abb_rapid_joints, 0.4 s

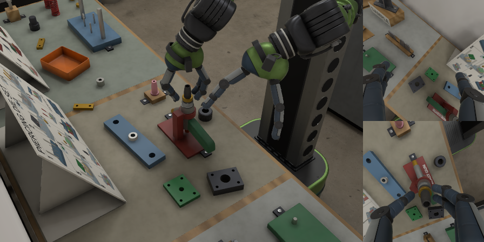R joints -43 38 54 -35 -77 -112, 585 167 147, -4 1 -100, -93 38 4, 34, tips 0 -26 146, 12 25 147, -12 25 147. L joints 27 6 109 48 -73 87, 612 391 252, 61 20 -77, 51 -84 19, 126, tips 0 75 145, 12 -74 147, -12 -74 147. Torso joints 830. Base. Camera 1070 819 823, -43 -59 -69, -81 59 0
T_ROB_R: MoveAbsJ [-42.6,38.1,54.0,-34.5,-76.7,-111.8], vmax, fine, tool0;
T_ROB_R: g_MoveTo 34.0;
T_ROB_R: Set_thumb [0.0,-26.1,145.7];
T_ROB_R: Set_index [11.5,24.7,147.0];
T_ROB_R: Set_middle [-11.5,25.2,146.8];
T_ROB_L: MoveAbsJ [27.3,5.5,109.2,48.0,-73.1,86.7], vmax, fine, tool0;
T_ROB_L: g_MoveTo 126.1;
T_ROB_L: Set_thumb [0.0,75.2,145.4];
T_ROB_L: Set_index [11.5,-74.1,146.5];
T_ROB_L: Set_middle [-11.5,-74.1,146.5];
Set_torso [829.6];
Set_base [0.0,0.0,0.0];

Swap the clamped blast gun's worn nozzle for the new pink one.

T_ROB_R: MoveAbsJ [-42.6,38.1,53.4,-34.7,-76.1,-111.3], vmax, fine, tool0;
T_ROB_R: g_MoveTo 24.9;
T_ROB_R: Set_thumb [0.0,-21.0,145.9];
T_ROB_R: Set_index [11.5,19.9,146.8];
T_ROB_R: Set_middle [-11.5,20.3,146.8];
